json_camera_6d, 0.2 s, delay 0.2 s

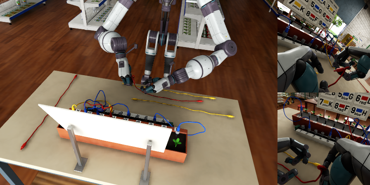R -48 -56 1227, 30 69 66, -14 71 -69, 0, tips 24 50 133, 28 64 134, 9 56 78. L 21 -42 1240, -89 4 45, 33 -62 71, 12, tips 24 -35 133, 26 -81 136, 9 -54 93. Base. Camera 861, 4 -75 -66
{"right": {"position": [-0.048, -0.056, 1.227], "rotation": [0.943, -0.116, -0.313, -0.140, 0.714, -0.687], "gripper": 0.000, "thumb": [0.024, 0.050, 0.133], "index": [0.028, 0.064, 0.134], "middle": [0.009, 0.056, 0.078]}, "left": {"position": [0.021, -0.042, 1.240], "rotation": [-0.304, -0.786, -0.538, 0.333, -0.617, 0.713], "gripper": 0.012, "thumb": [0.024, -0.035, 0.133], "index": [0.026, -0.081, 0.136], "middle": [0.009, -0.054, 0.093]}, "base": [0.000, 0.000, 0.000]}

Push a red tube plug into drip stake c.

{"right": {"position": [-0.048, -0.056, 1.227], "rotation": [0.943, -0.118, -0.312, -0.138, 0.713, -0.687], "gripper": 0.000, "thumb": [0.027, 0.062, 0.126], "index": [0.030, 0.054, 0.128], "middle": [0.009, 0.056, 0.078]}, "left": {"position": [0.015, -0.040, 1.242], "rotation": [-0.287, -0.786, -0.548, 0.334, -0.618, 0.711], "gripper": 0.012, "thumb": [0.024, -0.035, 0.133], "index": [0.025, -0.080, 0.135], "middle": [0.009, -0.054, 0.093]}, "base": [0.000, 0.000, 0.000]}
